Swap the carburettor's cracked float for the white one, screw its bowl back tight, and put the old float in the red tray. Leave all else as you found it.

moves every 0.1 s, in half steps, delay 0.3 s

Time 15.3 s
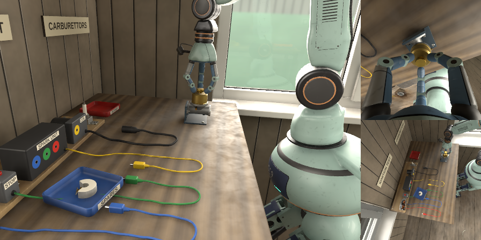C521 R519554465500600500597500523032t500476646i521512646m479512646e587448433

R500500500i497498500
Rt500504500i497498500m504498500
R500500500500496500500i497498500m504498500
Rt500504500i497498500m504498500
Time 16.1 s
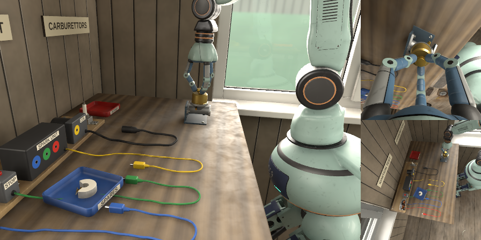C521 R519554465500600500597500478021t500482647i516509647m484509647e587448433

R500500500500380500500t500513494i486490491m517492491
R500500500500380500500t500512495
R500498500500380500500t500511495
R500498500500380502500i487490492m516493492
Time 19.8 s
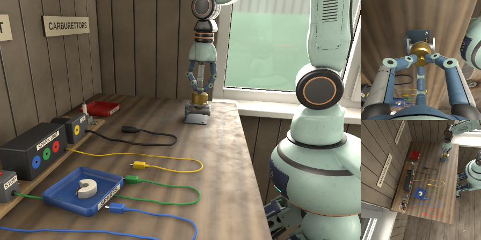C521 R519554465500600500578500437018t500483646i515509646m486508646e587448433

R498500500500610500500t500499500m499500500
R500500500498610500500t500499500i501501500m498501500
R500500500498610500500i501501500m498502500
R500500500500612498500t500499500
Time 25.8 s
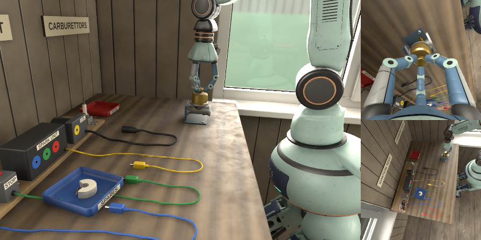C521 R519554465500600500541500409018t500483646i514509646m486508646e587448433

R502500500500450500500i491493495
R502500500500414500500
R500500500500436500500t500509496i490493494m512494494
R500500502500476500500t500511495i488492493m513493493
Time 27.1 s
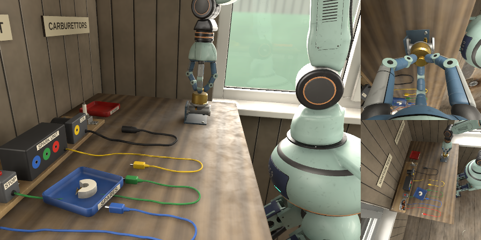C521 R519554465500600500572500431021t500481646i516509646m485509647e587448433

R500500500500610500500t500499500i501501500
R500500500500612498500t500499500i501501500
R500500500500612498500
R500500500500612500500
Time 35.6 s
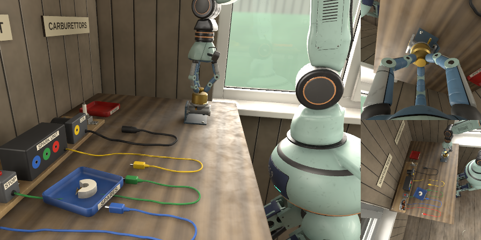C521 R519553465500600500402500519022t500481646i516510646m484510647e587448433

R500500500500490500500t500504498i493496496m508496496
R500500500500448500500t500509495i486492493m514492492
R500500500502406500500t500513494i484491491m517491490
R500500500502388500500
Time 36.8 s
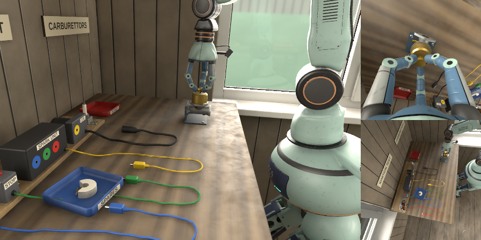C521 R519554465500600500482500402018t500483646i514509646m485508646e587448433

R500500500500390500500
R500500500500430502500
R500500500500474500500
R500500500500496500500
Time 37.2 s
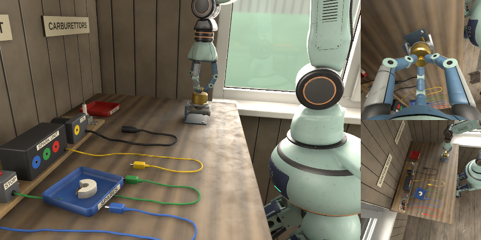C521 R519553465500600500563500422018t500483646i515508646m485508646e587448433

R500500500
Rt500508496i489494494m512494494
Rt500503499i496498498m504498498
Rt500499500i501501500m499500500
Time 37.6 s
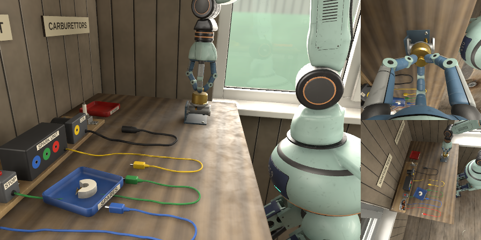C521 R519553465500600500578500437018t500483646i515508646m486508646e587448433

Rt500497500i503501500m497502500
Rt500495500i504502500m496502500
Rt500482500i515509500m484509500
Rt500482500i516510500m484509500
Rt500487500
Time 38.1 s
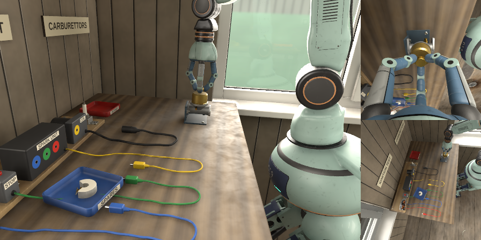C521 R519553465500600500578500437023t500481646i517509646m483510646e587448433

Ri506504500
hold
R500502500
R500512500
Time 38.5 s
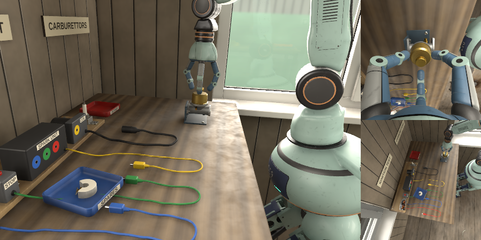C521 R519553465500600500578500437058t500463646i532518646m468518646e587448433

R500522500
R500524500
R500524500
R500518500
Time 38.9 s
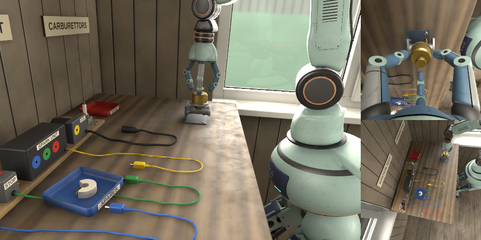C521 R519555465500600500578500437060t500463646i533519646m467519646e587448433

R500512500
hold
R500502500
Rt500504500i497498500m504498500
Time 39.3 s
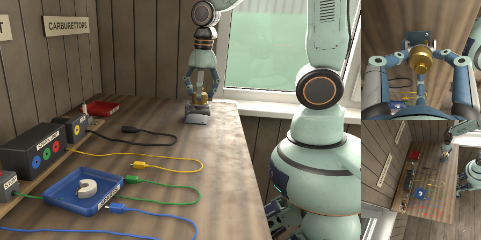C521 R519560465500600500578500437060t500463646i533519646m467519646e584448434

hold
Rt500504500i497498500
Rt500504500i497498500m504498500
Rt500501500i497498500m504498500
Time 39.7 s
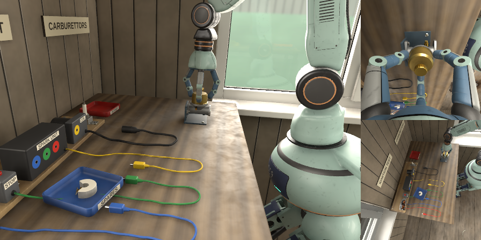C521 R519560465500600500578500437056t500464646i532518646m469518646e584448434

Rt500501500i498499500m502499500
Rt500506498i492495497m508495497
Rt500512496i486492495m514492494
Rt500513496i484491494m516490494
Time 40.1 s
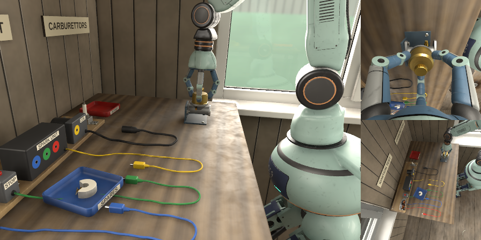C521 R519560465500600500578500437052t500467646i530517646m471517647e584448434

R500496500
R500492500
R500492500
hold
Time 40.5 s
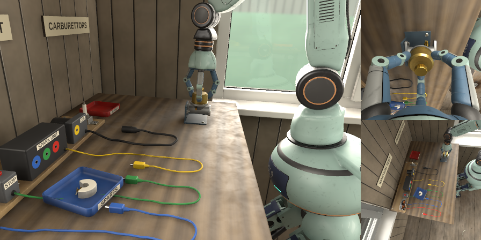C521 R519560465500600500578500437049t500468646i529516646m472516646e584448434

hold
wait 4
R500496500
R500494500
R500494500
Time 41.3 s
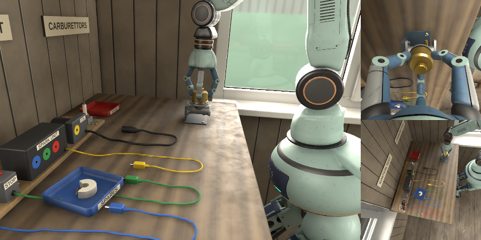C521 R519559465500600500578500437049t500468646i529516646m472516646e585448434

R500494500
R500494500
hold
hold
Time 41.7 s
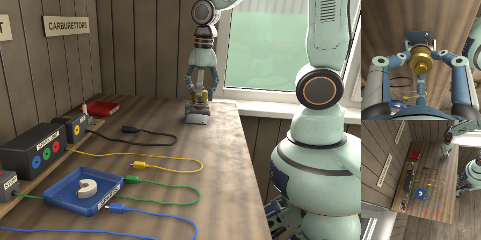C521 R519558465500600500578500437049t500468646i529516646m472516646e585448434

hold
R500486500
R500472500
R500464500
R500464496500506500500
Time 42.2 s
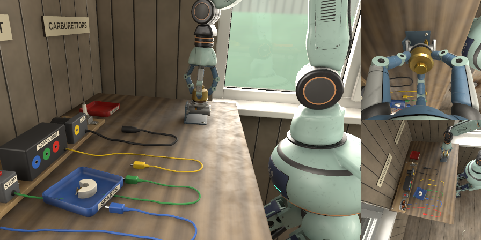C521 R519557465500600500578500437049t500468646i529516646m472516646e585448433

R496470474500534500500
R492476448500566500500
R488486425500580498500
R485494407498584498500
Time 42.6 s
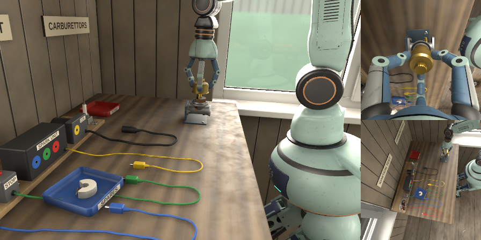C521 R519550464500600500574500433049t500468646i529516646m472516646e590447432

R482510401498584500500
R485526407498584500500m514490494
R488554425498586500500
R490580449498586500500
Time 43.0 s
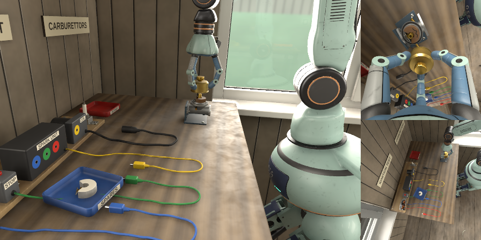C521 R516547449500600501532500405049t500468646i529516646m472516646e593447432

R494590474498584500500
R499586492498584500500
R502568500498584500500
R502548500498578500500
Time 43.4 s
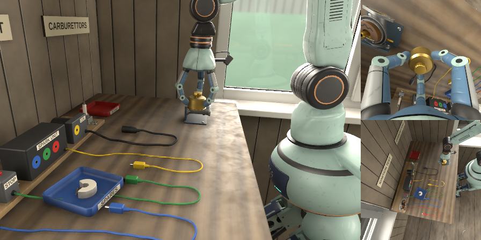C521 R513558433500600501471501404049t500468646i528516646m472516646e586448435

R500532500500550500500
R500520500
R500512500
R500508500
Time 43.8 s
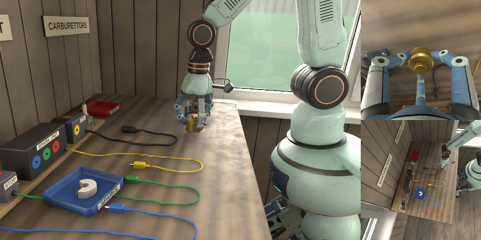C521 R513574432501600500418500443049t500468646i528516646m472516646e575450434

hold
R500502500
R500504500
hold
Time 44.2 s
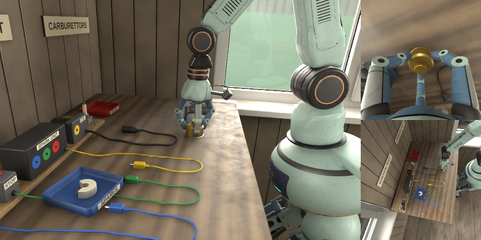C521 R513576432500600500416501445049t500468646i528516646m472516646e573451434

hold
Rt500506498i492496498m507495498
Rt500501500i499500500m501500500
Rt500498500i502501500m498501500
Rt500496500i503502500m497502500
Rt500497500m498501500
hold
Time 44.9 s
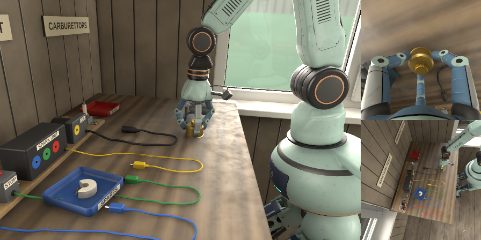C521 R513577432500600500416500445051t500467646i530517646m471517646e573451434

R500494500t500499500m499501500
R500482500t500499500i501501500m498501500
R500466500i501501501
R500452500t500499501
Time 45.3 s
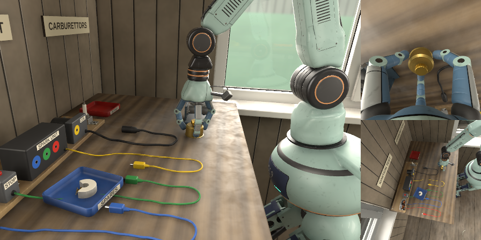C521 R513577432500600500417501445056t500464646i532518646m469518646e573451434

R500444500
R500444500t500499500
R500448502500524500500t500502499i497498499m502499500
R502456504500566500500t500507499i492495498m507496499
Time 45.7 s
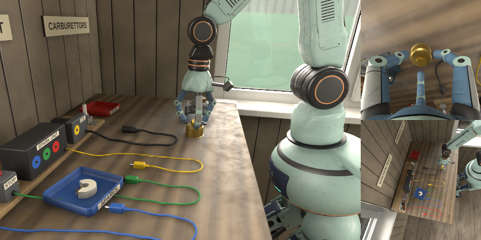C521 R513567432500600500417500445059t500462647i533519647m467519646e580449434

R503458514500596500500t500502500i497498499m502499500
R504456528498606500500t500506499i492495498m508496498
R505464544498606500500t500499501i502501501m499501501
R509474558500606498500
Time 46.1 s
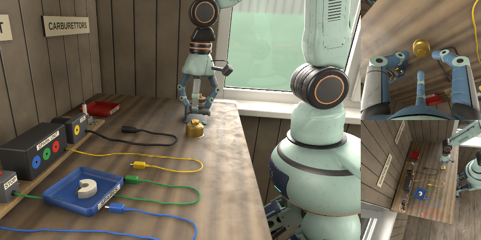C521 R513558433500600500403500474051t500466646i528516646m471517646e586448435

R511486565500606498500t500498501
R511494567500606500500
R511500567502606500500
R511504565502606498500
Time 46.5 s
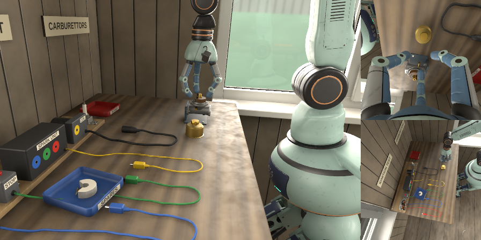C521 R515551443500600499414500552051t500466647i528516646m471517646e591447434

R509506560500606498500
R508508550500606500500
R507512536502604500500
R504514522502604498500
